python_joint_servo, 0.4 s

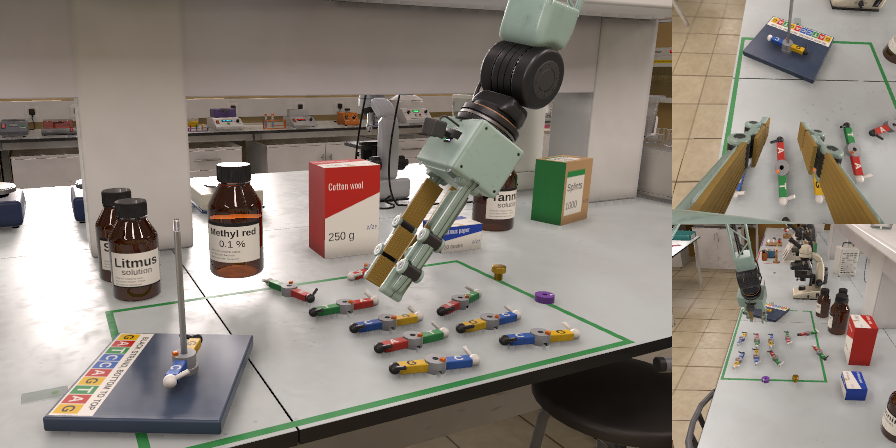R joints 39 37 129 -49 -24 20, 673 -388 1017, 57 -6 -82, -14 -99 -2, 49. Torso joints 219. Base. Camera 1090 321 1296, -41 -88 -24, -91 42 1
arm.servo_j([0.684, 0.642, 2.258, -0.859, -0.427, 0.357])
arm.gripper.move(0.049)
torso.move(0.219)
base.move(0.000, 0.000, 0.000)

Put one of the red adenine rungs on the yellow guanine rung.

arm.servo_j([0.834, 0.726, 2.363, -0.912, -0.685, 0.065])
